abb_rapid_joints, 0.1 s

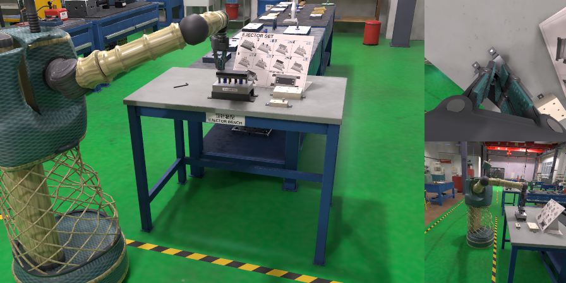R joints 118 43 62 86 113 81 -24, 840 -275 156, 2 6 -100, 87 -49 -1, 12. Torso joints 551. Base. Camera -621 -1765 706, 62 66 -42, 72 -69 -3
MoveAbsJ [118.3,42.8,62.1,86.3,112.8,81.0,-23.8], vmax, fine, tool0;
g_MoveTo 11.8;
Set_torso [550.6];
Set_base [0.0,0.0,0.0];

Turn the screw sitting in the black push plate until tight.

MoveAbsJ [120.2,41.9,59.0,86.4,112.5,79.1,1.5], vmax, fine, tool0;
g_MoveTo 0.0;
Set_base [0.1,0.0,0.0];
